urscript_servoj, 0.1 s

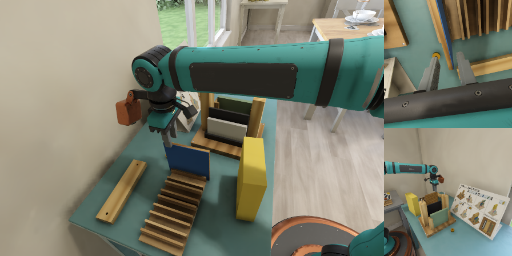R joints 4 -1 98 0 82 -9, 649 -40 181, 0 0 -100, -9 100 0, 30. Camera 396 282 581, 36 -65 -67, -90 -42 -7
servoj([0.0671, -0.0138, 1.7185, -0.0006, 1.4333, -0.1573])
rq_move(185)

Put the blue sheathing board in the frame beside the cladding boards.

servoj([0.0679, -0.0114, 1.7601, -0.0006, 1.3895, -0.1581])
